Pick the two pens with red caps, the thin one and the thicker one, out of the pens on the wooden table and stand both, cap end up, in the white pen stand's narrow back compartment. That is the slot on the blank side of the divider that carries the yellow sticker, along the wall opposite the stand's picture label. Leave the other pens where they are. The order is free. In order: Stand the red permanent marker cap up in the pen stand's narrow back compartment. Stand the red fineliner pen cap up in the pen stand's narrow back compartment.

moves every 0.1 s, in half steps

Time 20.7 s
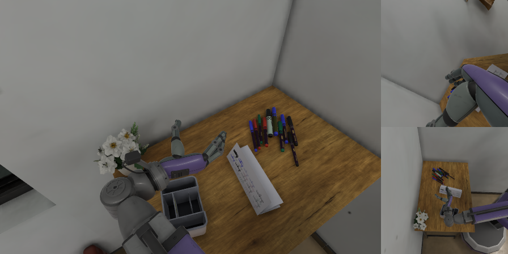C548 R497604337528495596595514473093t515490622i521603619m504605623r487605619l472601598e472602279

hold
Rm500499500
Ri498500500m500485501r500493502l500498501
Ri496500500m500461494r500464501l501481507
Ri495500500m501442477r501442485l504457503
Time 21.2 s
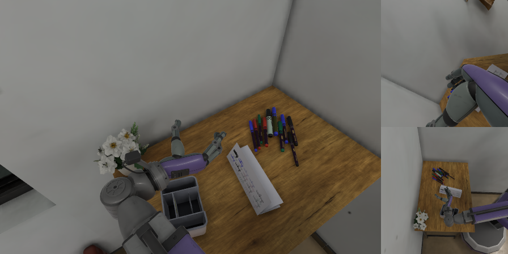C548 R497604337528495596595514473086t515490622i518603619m504578622r487584623l472591603e472602279

Rm502448466r503439464l509440482
Rm502470470r504461461l509451468
Ri499500500r503483472l507474470
Rm501497493l503492483
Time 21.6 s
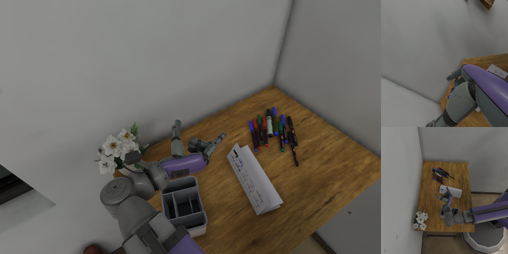C548 R497604337528495596595514473065t515490622i516603619m506537588r491532582l481534575e472602279

Rr500499494
R499488502508500496500t500504500i500497501l501499497
R501468504519500487500t500508500i500494502r500500498l501500499
R502450507530500478500t500510500i500491503
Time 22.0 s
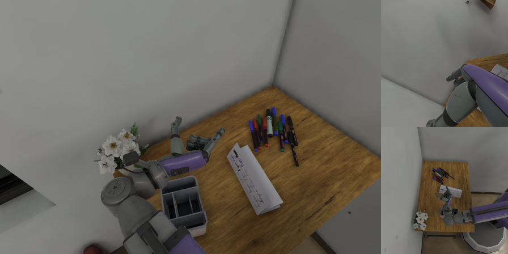C548 R497599338527486595596511474057t515496622i516599620m506536587r491532578l482532571e472603279

R503438509538500472500t500511500i499490503
R503432511544498468500t500511500i499489502
R505430512545496464500t500511500i500489502
R505434512544496460500t500510500i500489501
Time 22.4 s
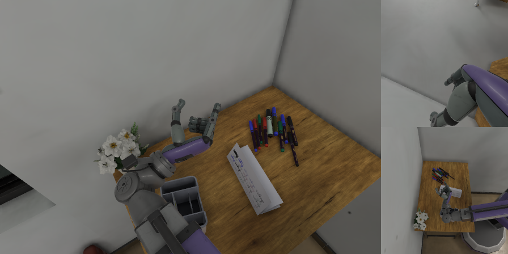C548 R497585340519454587597496477037t515509622i515586623m507536587r491532578l482532571e475607285

R505438512545496458500t500507500i500490501
R502444513543494457500t500506500i500490500
R504450514539492456500t500504500i500489500
R503456516538492453500t500505500i500493500
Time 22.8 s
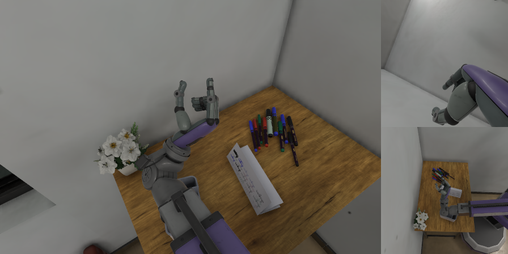C548 R497573343498429570594474476023t515516622i515573623m507536587r491532578l482532571e484612294

R503464516537492451500t500506500i500493500
R504472520533492450500t500508500
R504478520529492448500t500508500
R505486523527492448500t500500499i500497500
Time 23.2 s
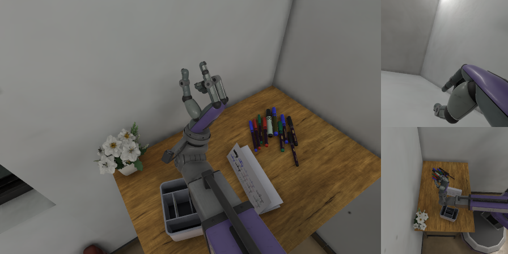C548 R496567346468421552581449473013t515524622i515568623m507536587r491532578l482532571e498615306

R505494523524492445500t500507497i501489498m500499498r500499497l501500498
R508502528520492443500t500502500i499500500m499500500r500500499l501500500
R510508528518492443500t500502500i500499500
R511516531514492444500t501507499i501494499m500499498r500499498l501500499
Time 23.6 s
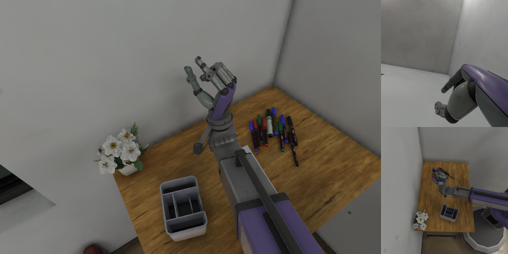C548 R496568351436433539558425467008t515527621i515564622m506536586r491532578l482532570e516616318

R512522533512494443500t500501500i500503500m500500501r500500501l500500501
R514530534508496442500t500500501
R517536537506498441500r500500501
R521544538504498440500
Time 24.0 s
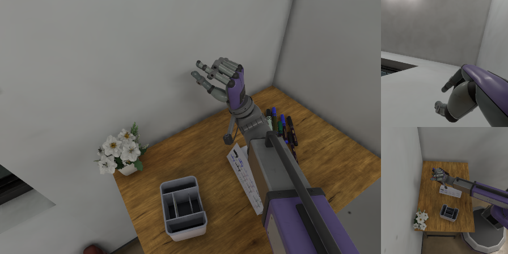C548 R499576358414462534526410464009t515528622i515567623m506536587r491531578l482532571e535614329

R524548541503500440500
R528554543499502439500
R531558541496504440500
R537562541494506439500
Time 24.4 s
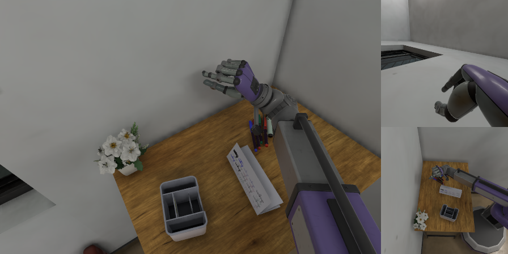C548 R504589367406500535486407465009t515528622i515567623m506536587r491531578l482532571e552609337

R540564540494506441500
R544566539491508443500
R546568540491510443500
R551570537489512442500
